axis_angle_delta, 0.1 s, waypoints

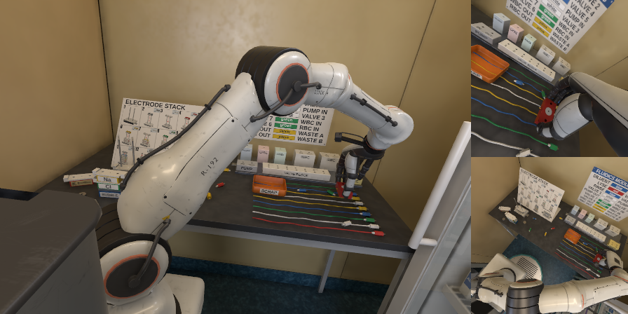R 560 -523 99, -1 0 -100, 99 -10 -1, 69, tips 24 27 179, 32 118 179, 5 118 180, -18 123 173, -39 126 155. Base. Camera -233 -171 500, 92 4 -39, 8 -99 9

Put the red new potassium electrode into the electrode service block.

position: 0.0 0.0 0.0; rotation: 0.61 -0.56 0.57 0.7; gripper: 5.4; thumb: 0.0 1.4 -0.2; index: -0.1 -0.7 0.0; middle: 0.0 -0.6 -0.1; ring: 0.0 0.0 0.0; little: 0.0 0.1 -0.1
base: 0.0 3.7 0.0
